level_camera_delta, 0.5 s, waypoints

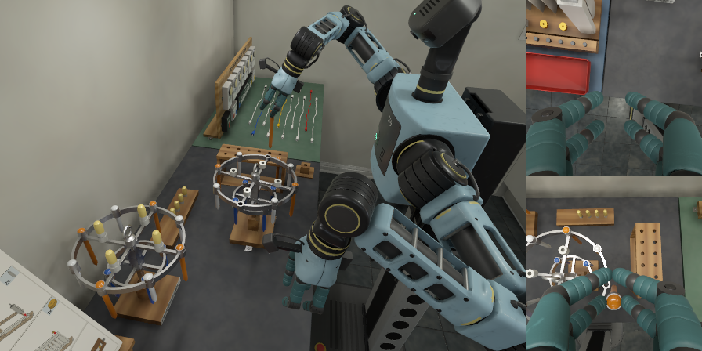R 35 446 912, -42 91 8, 17 -1 99, 0, tips 19 -9 128, 19 5 127, -19 15 130, -19 -16 131. L 82 503 317, -20 98 2, 7 -1 100, 23, tips 18 19 131, 19 -19 131, -19 -19 131, -19 20 131. Base. Camera 854, 3 61 79, 100 -4 0

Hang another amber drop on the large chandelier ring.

R494505482499500500500t500501500i500499499m500489495r500512496 L500500500500500500501t500500500i500500500m500500500r500500500 B500500500
